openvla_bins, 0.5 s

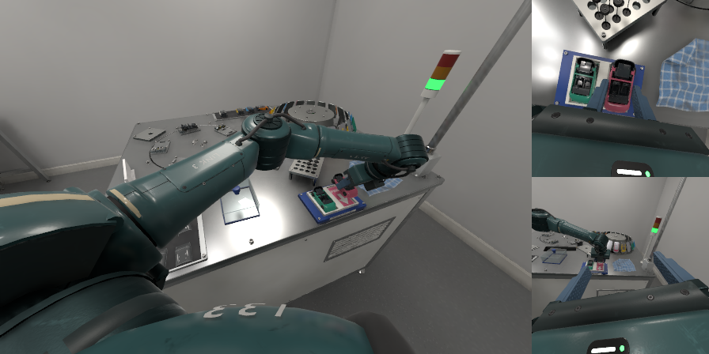R 443 76 95, -20 -58 79, 90 -43 -9, 110. L 258 23 563, -18 35 92, 94 -20 26, 41. Base. Head 29 40. Camera 444, 0 -76 -64

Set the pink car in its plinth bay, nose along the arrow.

128 128 128 128 128 128 255 127 143 140 128 128 125 76 128 128 128 128 128
